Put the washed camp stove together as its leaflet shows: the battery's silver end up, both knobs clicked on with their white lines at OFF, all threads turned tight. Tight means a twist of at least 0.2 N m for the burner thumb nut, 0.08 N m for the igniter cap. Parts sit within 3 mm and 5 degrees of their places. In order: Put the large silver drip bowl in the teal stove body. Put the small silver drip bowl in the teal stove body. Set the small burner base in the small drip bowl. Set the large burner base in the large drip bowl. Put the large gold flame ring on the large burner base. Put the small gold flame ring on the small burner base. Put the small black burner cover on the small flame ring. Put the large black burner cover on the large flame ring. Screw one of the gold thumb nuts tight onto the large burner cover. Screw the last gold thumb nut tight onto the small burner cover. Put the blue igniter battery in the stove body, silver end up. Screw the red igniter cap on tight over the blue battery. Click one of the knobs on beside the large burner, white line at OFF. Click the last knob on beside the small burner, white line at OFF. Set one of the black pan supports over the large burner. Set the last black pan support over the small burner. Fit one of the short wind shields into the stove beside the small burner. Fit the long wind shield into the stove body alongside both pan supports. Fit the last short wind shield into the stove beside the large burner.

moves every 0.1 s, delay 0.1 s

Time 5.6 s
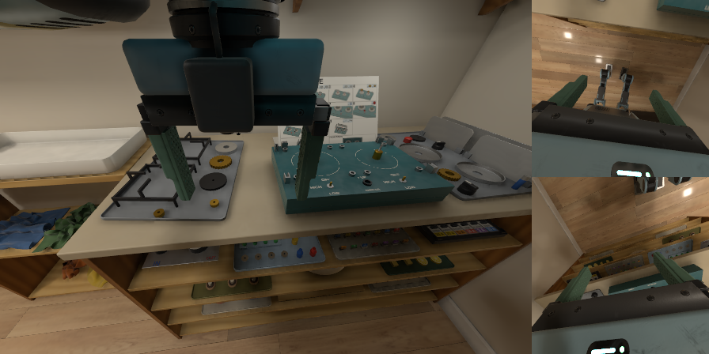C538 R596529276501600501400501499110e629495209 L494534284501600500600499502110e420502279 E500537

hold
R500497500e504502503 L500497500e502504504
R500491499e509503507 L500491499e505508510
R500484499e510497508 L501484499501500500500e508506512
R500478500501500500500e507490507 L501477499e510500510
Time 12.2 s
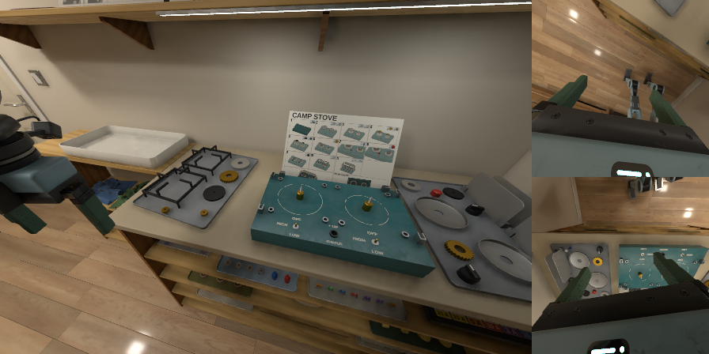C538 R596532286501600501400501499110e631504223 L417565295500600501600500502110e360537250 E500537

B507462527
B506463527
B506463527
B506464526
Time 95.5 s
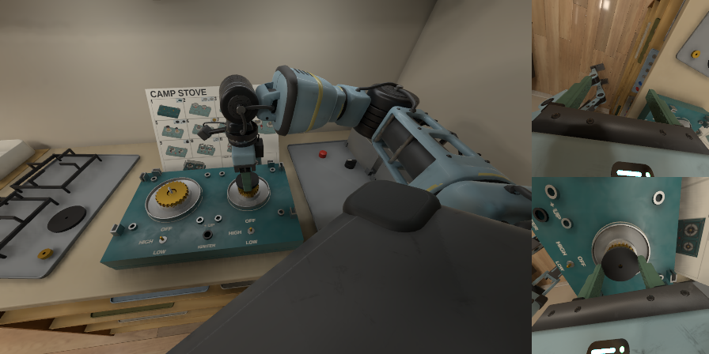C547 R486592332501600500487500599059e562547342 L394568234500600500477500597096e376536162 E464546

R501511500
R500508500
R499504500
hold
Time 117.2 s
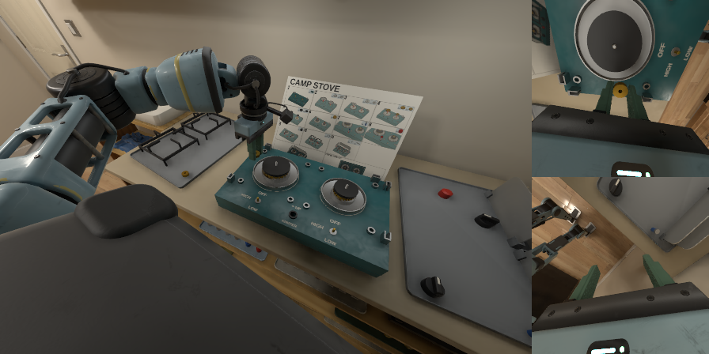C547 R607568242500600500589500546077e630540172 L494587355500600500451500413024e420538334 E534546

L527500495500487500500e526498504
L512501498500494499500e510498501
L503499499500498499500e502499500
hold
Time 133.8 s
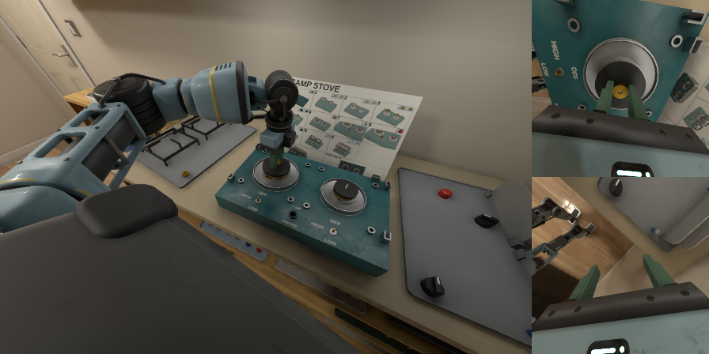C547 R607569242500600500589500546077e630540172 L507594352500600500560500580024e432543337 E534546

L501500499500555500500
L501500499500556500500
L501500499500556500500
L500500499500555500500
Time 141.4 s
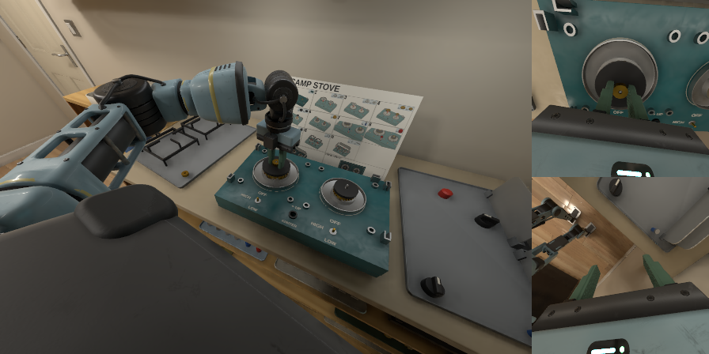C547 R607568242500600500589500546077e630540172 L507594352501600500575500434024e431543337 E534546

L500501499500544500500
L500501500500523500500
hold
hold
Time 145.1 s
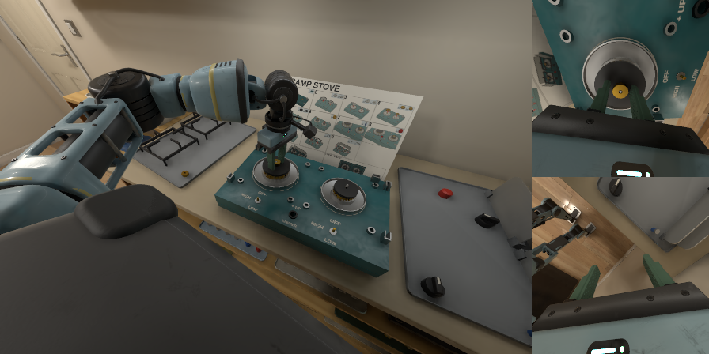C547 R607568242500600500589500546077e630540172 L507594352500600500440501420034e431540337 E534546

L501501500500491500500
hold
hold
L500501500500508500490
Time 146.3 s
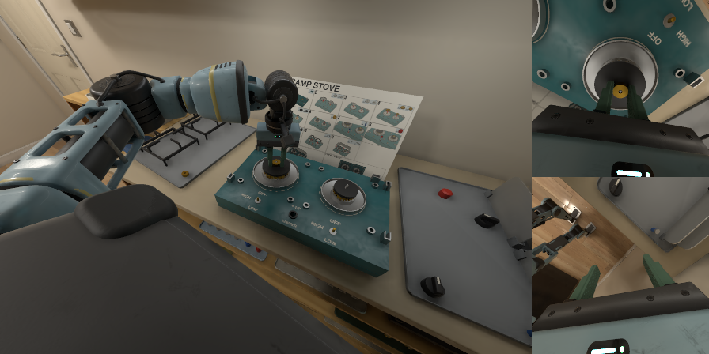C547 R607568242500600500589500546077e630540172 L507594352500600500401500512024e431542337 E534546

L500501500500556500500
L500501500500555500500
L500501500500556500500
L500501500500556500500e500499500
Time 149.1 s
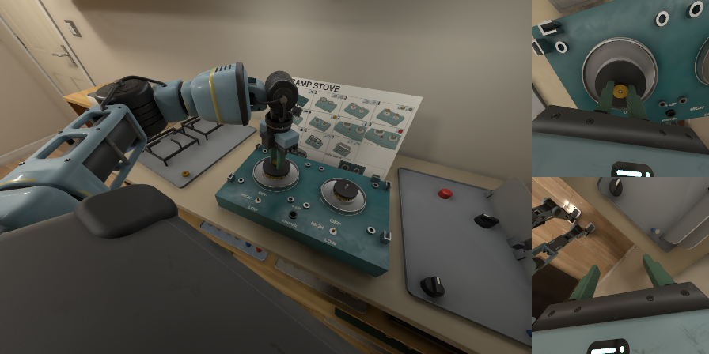C547 R607569242500600500589500546077e630540172 L507594352500600500562500421027e432544337 E534546

hold
hold
hold
L501487499
L499475499500498500503
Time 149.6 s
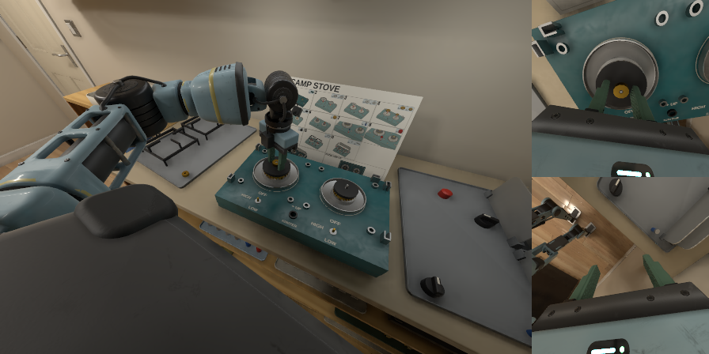C547 R607569242500600500589500546077e630540172 L507594352500600500561500421038e431544337 E534546

L487473502500489500500
L472482505500479500500
L461496507500471500500e464498493
L456509507500467500500e461503491
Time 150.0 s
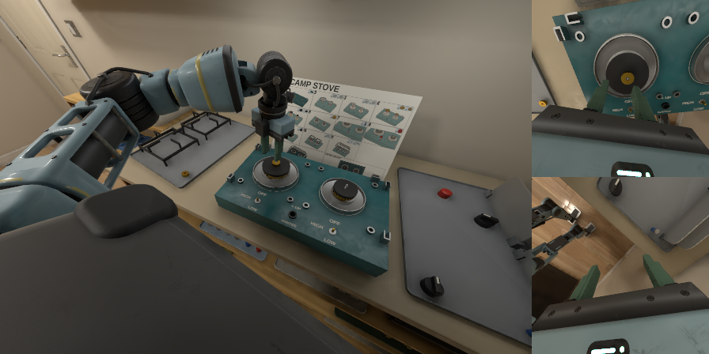C547 R607569242500600500589500546077e630540172 L501585353500600500573500432041e426540336 E534546

L455515507500466500500e459505488
L455516507500465500500
L455515507500465500500
L455516506499466500500
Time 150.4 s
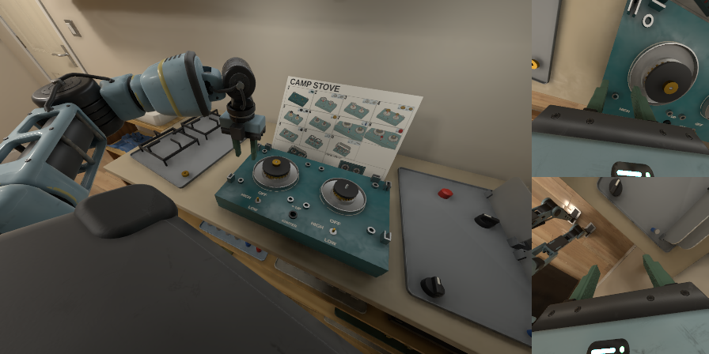C547 R607568242500600501589500546077e630540172 L481590356501600501597500477041e408542330 E534546

L455515507499466500500
L455515507500465501500
L455515507500466501500
L454516507500466500500
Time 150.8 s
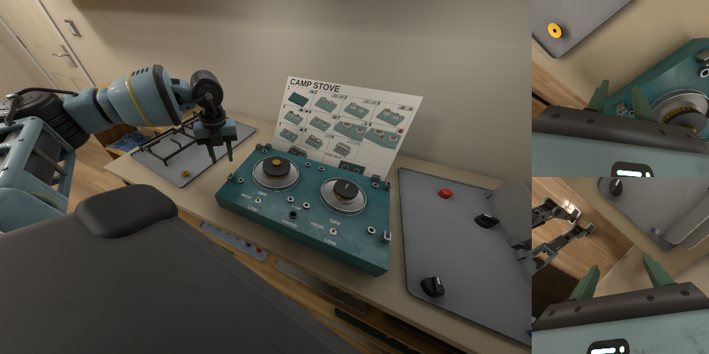C547 R607568242500600500589500546077e630540172 L461597358500600500596500529041e394545322 E534546

L455515507500466500500
L456515506500466500500
L455515507500466501500
L457514507500467501500
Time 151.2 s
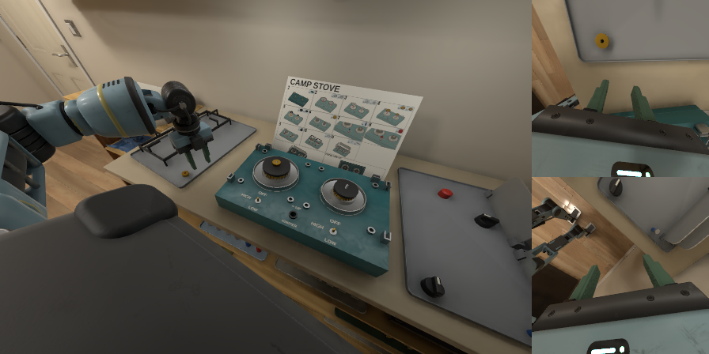C547 R607568242500600500589500546077e630540172 L441603361501600500568500573041e382547312 E534546

L466512505500474500500
L476508504501482500500
L487504502500490500500
L496501501500497500500
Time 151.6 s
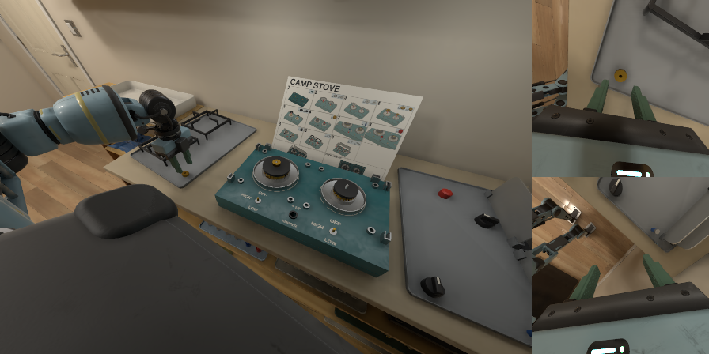C547 R607568242500600500589500546077e630540172 L426609363500600500533500594041e376547305 E534546

hold
hold
hold
L500511500
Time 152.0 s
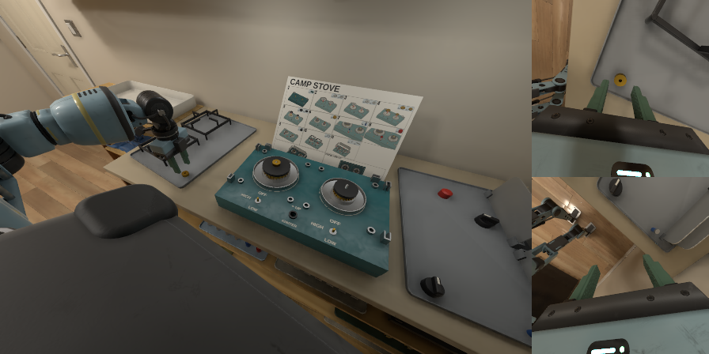C547 R607569242500600500589500546077e630540172 L425609364500600500531500595041e375547305 E534546

L499522500
L499523500
L500517500
L500510500
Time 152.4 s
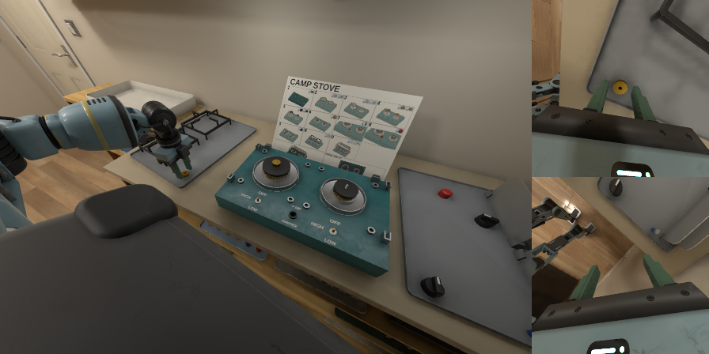C547 R607568242500600500589500546077e630540172 L425617364500600500531500595041e376548305 E534546

L500503500
hold
L500500500500500501472
hold
hold
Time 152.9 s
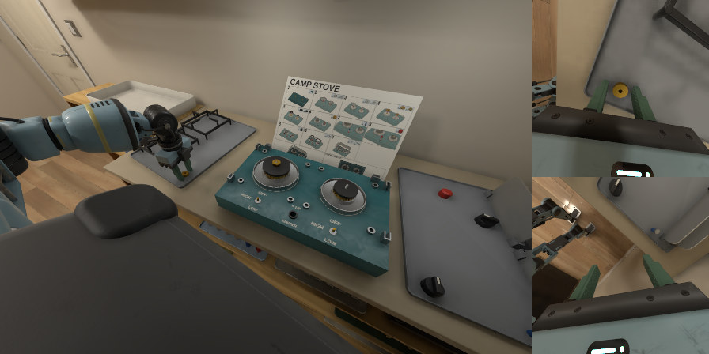C547 R607568242500600500589500546077e630540172 L425618364500600500531500595035e376548306 E534546

hold
hold
hold
L501493500
L503484499500498500500
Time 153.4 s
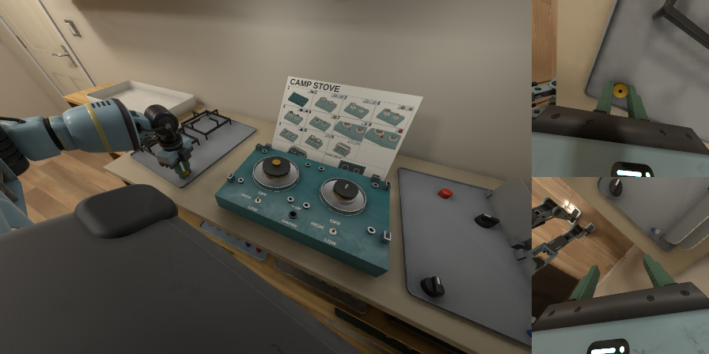C547 R607568242500600500589500546077e630540172 L425618364499600500531500595024e376548306 E534546

L514478496500491500500
L527475493500483500500
L537475490500476500500
L543477488500472500500
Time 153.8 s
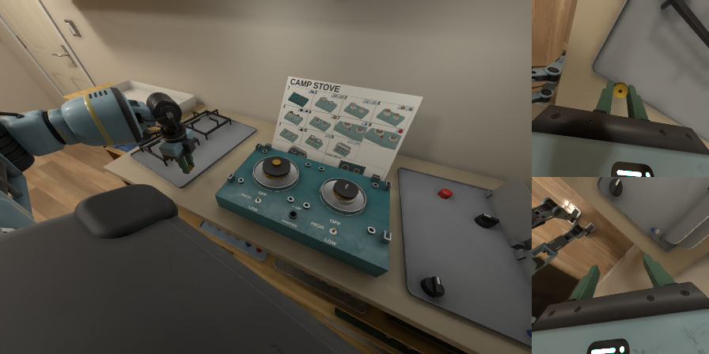C547 R607568242500600500589500546077e630540172 L433608362499600500513500599024e378548307 E534546

L546478487500470500500e519495521
L546480487500470500500
L546481488500469500500
L547483487500469500500
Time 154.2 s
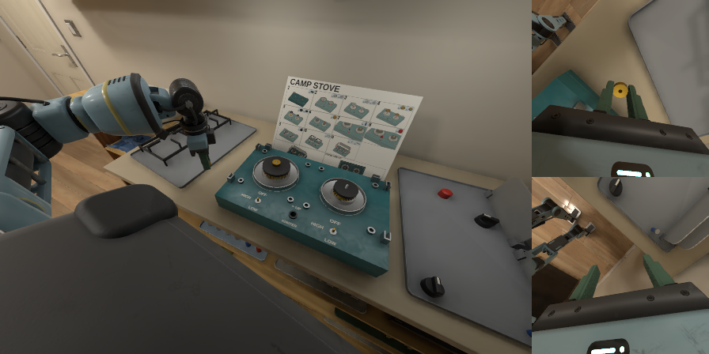C547 R607568242500600500589500546077e630540172 L453599356499600500469499595024e386546316 E534546

L547484487500469500500
L548486487500468499500e533491521
L548489487500467499500
L549490487500467500500
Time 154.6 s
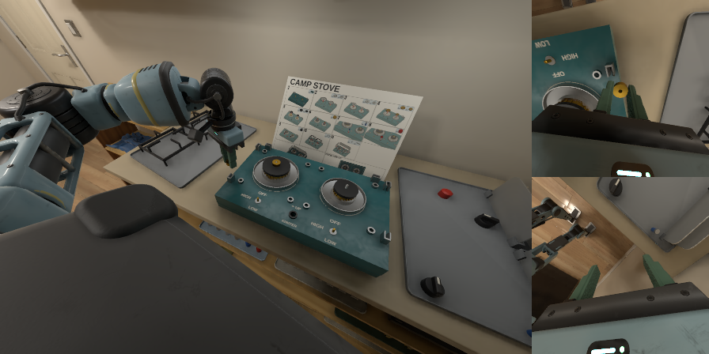C547 R607569242500600500589500546077e630540172 L474592351500600500428500570024e399544326 E534546

L550494486500467500500
L550496487500467500500
L549497486500467500500
L549497486501467500500e545492509
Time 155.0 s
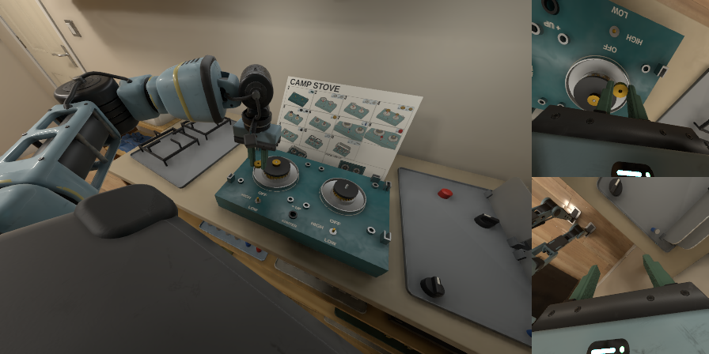C547 R607569242500600500589500546077e630540172 L496590345500600500403500526024e418541334 E534546

L549497487501467499500
L550496487500467499500
L549498486500467500500
L549498486501467500500
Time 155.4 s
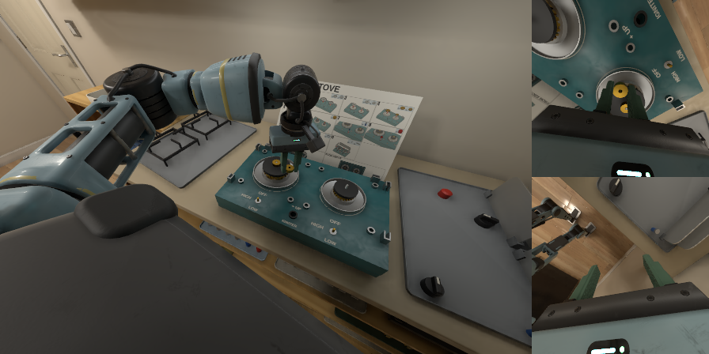C547 R607569242500600500589500546077e630540172 L518588339500600500403500477024e439539337 E534546

L550497487501467500500
L550497487500467500500
L549497486500467499500
L546497487501469499500
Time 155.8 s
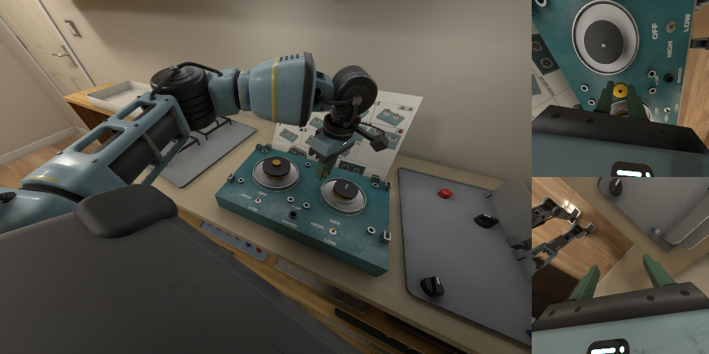C547 R607569242500600500589500546077e630540172 L540587334499600499426499432024e461537335 E534546

L536499490501476499500
L525501494501484500500e523497489
L512501497500491500500e512496494
L504499499
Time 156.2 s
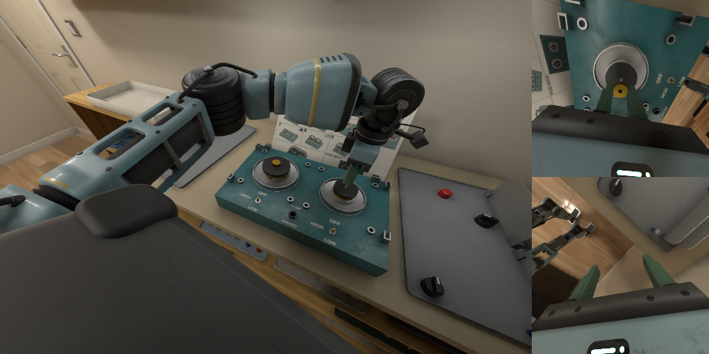C547 R607569242500600500589500546077e630540172 L555587330499600500452500412024e477536329 E534546

hold
hold
hold
L498506500
L497512499500500499500
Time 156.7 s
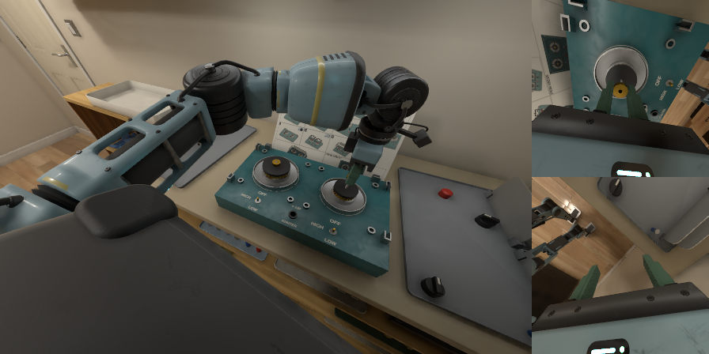C547 R607568242500600500589500546077e630540172 L555586330500600500453500412024e478535329 E534546

L498512499
L499507500
L500507500
L500508500
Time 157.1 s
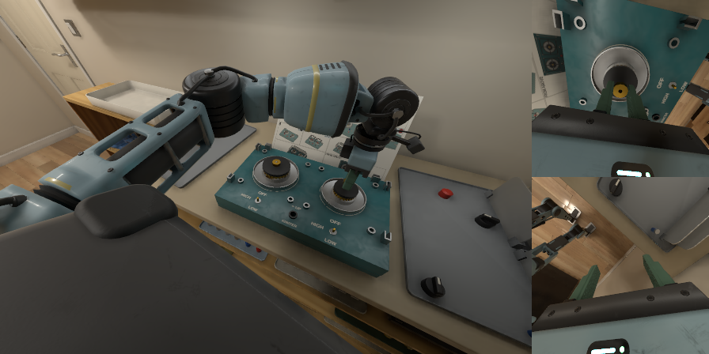C547 R607568242500600500589500546077e630540172 L554590329501600500453500412024e477537329 E534546

L500506500
L499501500
hold
hold
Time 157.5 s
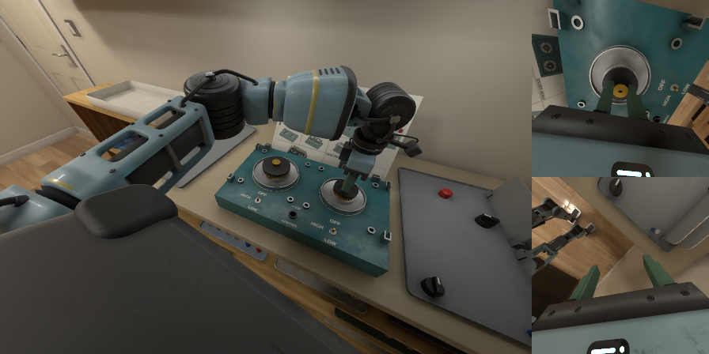C547 R607568242500600500589500546077e630540172 L554593329501600500453501412023e477538330 E534546

L499501500500524500500
L499501500500549500500
L499501500500557500500
L499501500500557500500
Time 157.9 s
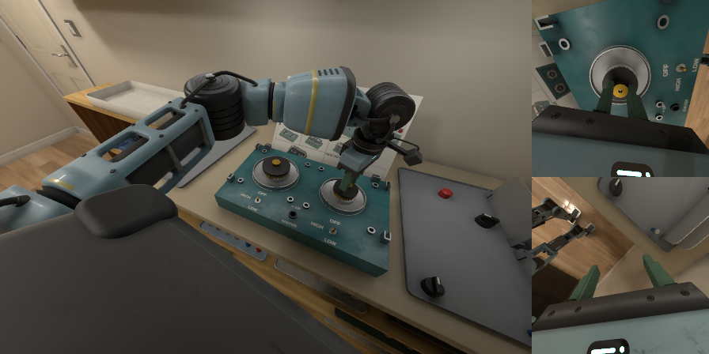C547 R607568242500600500589500546077e630540172 L554593329501600500418501443023e477539330 E534546

L499501500500558500500
L499501500500558500500
L499501500500557500500
L499501500500557500500
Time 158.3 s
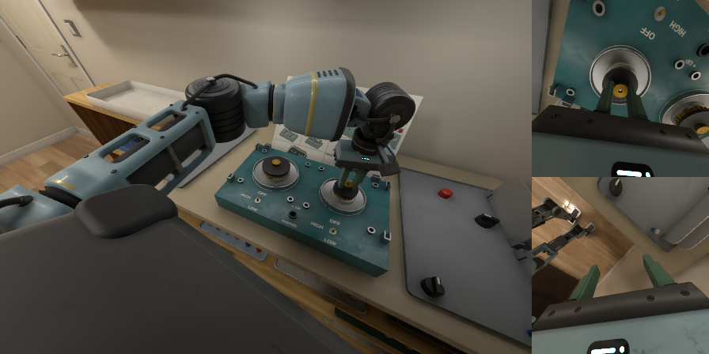C547 R607568242500600500589500546077e630540172 L554593329501600500403501525023e477540330 E534546

L499501500500558500500
L499501500500558500500
L499501500500558500500
L499501500500558500500
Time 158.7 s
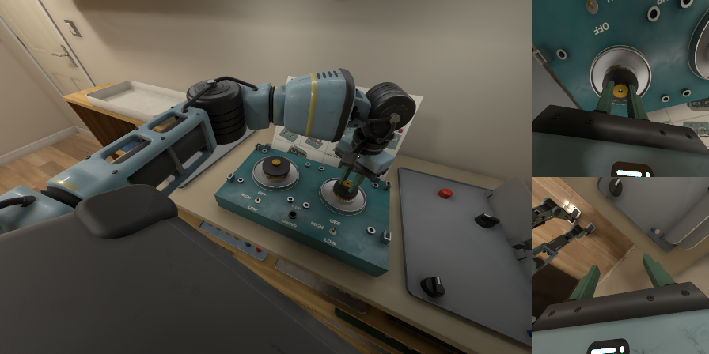C547 R607568242500600500589500546077e630540172 L554593329501600500457501590023e477542330 E534546

L499501500500558500500
L499501500500558500500
L499501500500557500500e499498500
L499501500500557500500
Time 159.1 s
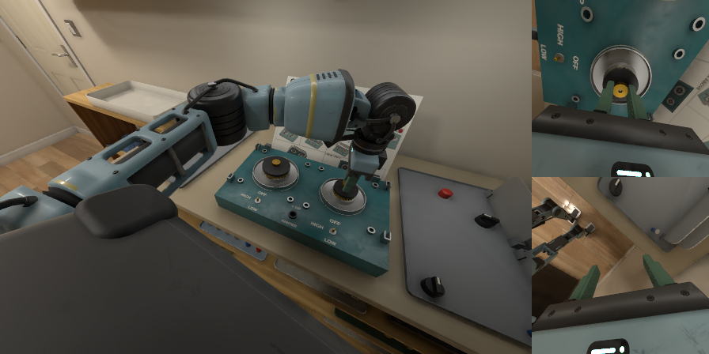C547 R607568242500600500589500546077e630540172 L554593329500600500542500591023e477542330 E534546

L499501500500558500500
L499501500500558499500
L499501500500558499500
L499501500500558500500
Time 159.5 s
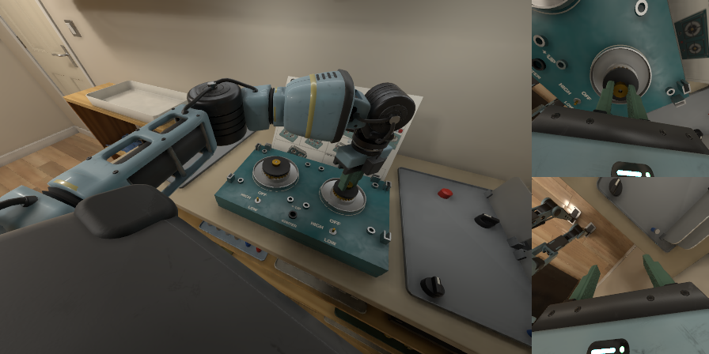C547 R607568242500600500589500546077e630540172 L554593329501600500596499526023e477542330 E534546

L499501501500557500500
L499501501500558500500
L499501501501558500500
L499501501501557500500
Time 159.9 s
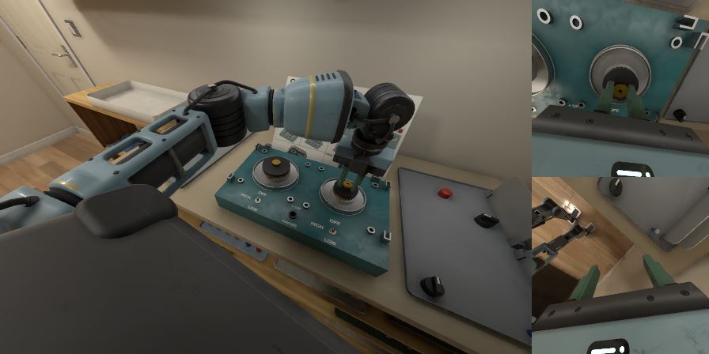C547 R607568242500600500589500546077e630540172 L554593329501600499582499443023e477543330 E534546

L499501500500557500500
L500501500500554500500
L500501500500533500500
L500501500500511500500
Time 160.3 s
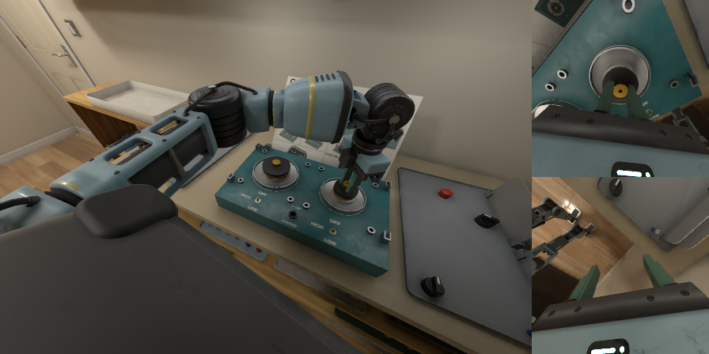C547 R607568242500600500589500546077e630540172 L554593329501600499516499401023e477544330 E534546

hold
hold
L499501500500500500511
hold
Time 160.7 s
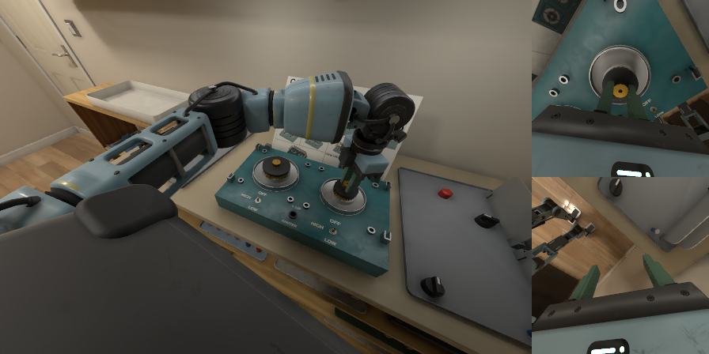C547 R607568242500600500589500546077e630540172 L554593329501600499512499401023e477544330 E534546

hold
hold
L501499500500495500500
L501499500500476500500
